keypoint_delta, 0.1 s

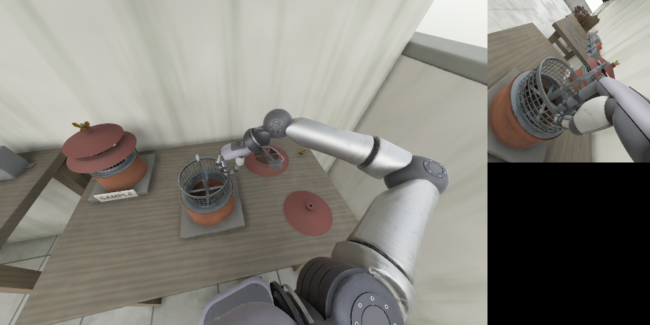R -45 384 306, -18 98 -1, -98 -18 -5, 6, tips 12 29 104, 16 47 107, 4 48 104, -10 49 102. Base. Camera 584, 0 75 66, 100 0 0

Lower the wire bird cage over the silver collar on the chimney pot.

R519495530543506498468495516t500481500i501525498m499519501r500518500 B500500500
